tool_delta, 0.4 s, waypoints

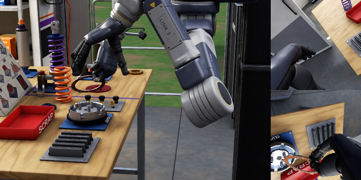R -135 396 1486, -59 66 46, 14 65 -75, 0, tips 15 40 124, 24 52 126, 7 53 124, -10 43 56, -22 42 51. L -86 275 1087, 0 100 0, 99 0 -15, 96, tips 15 12 123, 21 -106 124, 4 -106 125, -13 -107 122, -28 -104 102. Base. Camera 603, 0 29 96, 100 1 0

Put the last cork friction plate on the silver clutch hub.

R539483560530493459500t503522490i497488495m499491495r500500500l500500500 L500500500500500500500 B500500500
